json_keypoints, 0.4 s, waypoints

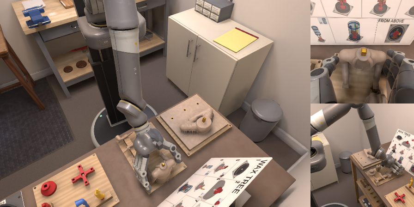R 703 -31 45, 64 10 -76, 16 -99 0, 136, tips 0 -81 176, 30 78 178, 0 78 178, -30 78 178. Camera 950 -168 774, -58 28 -76, 44 90 -1
{"arm": {"points": [626.6, -42.7, 136.5, 690.7, 46.2, 44.6, 715.2, -107.5, 44.8], "thumb": [0.0, -80.8, 175.9], "index": [30.3, 78.3, 177.9], "middle": [0.0, 78.2, 177.9], "ring": [-30.3, 78.2, 177.9]}}

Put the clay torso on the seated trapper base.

{"arm": {"points": [626.6, -42.8, 136.6, 693.2, 30.1, 44.7, 712.6, -91.7, 44.9], "thumb": [0.0, -67.8, 175.9], "index": [30.3, 62.1, 177.9], "middle": [0.0, 62.2, 177.9], "ring": [-30.3, 62.2, 177.9]}}
